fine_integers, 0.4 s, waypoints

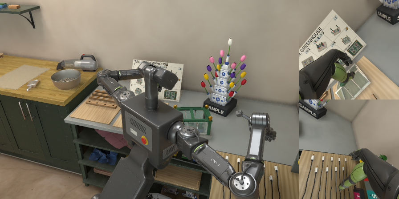R 332 -418 255, 0 0 -100, 100 0 0, 96, tips 15 -12 123, 21 106 124, 4 106 125, -13 107 122, -28 104 102. L 453 407 144, 1 1 -100, -95 -30 -2, 27, tips 15 -26 124, 23 -68 125, 6 -68 125, -10 -40 66, -21 -39 59. Base. Camera -652 -740 1065, 57 63 -53, 74 -67 -1
33239,-41830,25455,-22206,-22210,15,9600,1495,-1206,12306,2111,10566,12424,395,10633,12532,-1254,10669,12162,-2815,10436,10222,45292,40720,14407,-25222,18493,-99,2749,1518,-2563,12432,2348,-6797,12544,645,-6829,12506,-1033,-3979,6599,-2139,-3877,5927,0,0,0

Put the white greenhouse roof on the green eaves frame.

33183,-41789,25495,-22201,-22206,24,9600,1492,-1200,12307,2112,10562,12425,393,10631,12533,-1256,10666,12164,-2816,10434,10224,41840,48422,11220,-27413,15154,-17,2744,1530,-2570,12432,2344,-6714,12552,640,-6800,12500,-1042,-3979,6615,-2100,-3881,5929,2,-5,0
